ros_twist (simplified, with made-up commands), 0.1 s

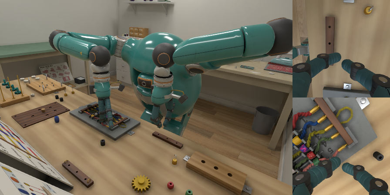R 450 27 59, 6 9 -99, 55 83 11, 48, tips 0 -9 145, 12 104 128, -12 8 147. L 381 243 93, -7 0 -100, 100 0 -7, 48, tips 0 9 145, 12 -9 146, -12 -103 128. Base. Camera 851 517 434, -73 -54 -42, -60 80 4

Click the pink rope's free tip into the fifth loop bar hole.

right_twist: {linear: {x: -0.030, y: 0.025, z: -0.055}, angular: {x: 0.01, y: 0.00, z: -0.52}}
right_gripper: {position: 0.048}
right_thumb: {thumb_x: 0.000, thumb_y: 0.000, thumb_z: 0.000}
right_index: {index_x: 0.000, index_y: 0.000, index_z: 0.000}
right_middle: {middle_x: 0.000, middle_y: 0.000, middle_z: 0.000}
left_twist: {linear: {x: 0.000, y: 0.000, z: 0.000}, angular: {x: 0.00, y: 0.00, z: 0.00}}
left_gripper: {position: 0.048}
left_thumb: {thumb_x: 0.000, thumb_y: 0.000, thumb_z: 0.000}
left_index: {index_x: 0.000, index_y: 0.000, index_z: 0.000}
left_middle: {middle_x: 0.000, middle_y: 0.000, middle_z: 0.000}
cmd_vel: {linear: {x: 0.000, y: 0.000}, angular: {z: 0.00}}
